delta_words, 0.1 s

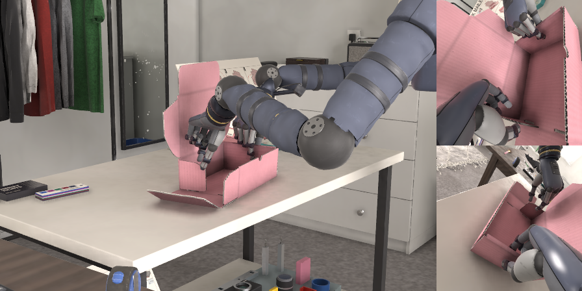R 94 363 1615, -2 100 -2, -50 -3 -86, 0, tips 15 42 123, 17 59 123, 7 46 60, -10 43 56, -22 42 51. L -37 335 1431, -31 95 8, 20 15 -97, 20, tips 14 -23 124, 15 -71 125, 7 -44 70, -10 -40 62, -22 -39 56. Base. Camera 413, 0 21 98, 100 0 0

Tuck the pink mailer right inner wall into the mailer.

R right 5 down 20 tipright 1 open 1t505531483i504473487m500499502r500500500l500500500 L right 5 up 28 near 9 tipaway 4 cw 3 tipright 4 open 15t501512500i500488500m500500503r500500502l500500501 B500500500
